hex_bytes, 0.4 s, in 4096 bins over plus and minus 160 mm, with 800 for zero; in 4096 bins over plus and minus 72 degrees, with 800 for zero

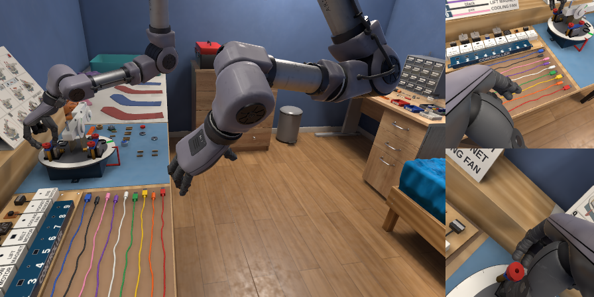R -555 427 799, 7 100 2, -95 7 -30, 29, tips 15 24 124, 22 69 125, 5 69 125, -11 40 66, -27 38 59. L -21 300 498, 22 81 55, 94 -32 9, 96, tips 15 12 123, 26 -105 124, 5 -106 125, -16 -106 122, -40 -102 103. Base. Camera 568, 2 46 89, 100 -5 0

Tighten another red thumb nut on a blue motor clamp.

7F67F480E80383C2CEB0F800800800800800800800800800800800800800800800800800800800800800000800800800800800800800800800800800800800800800800800800
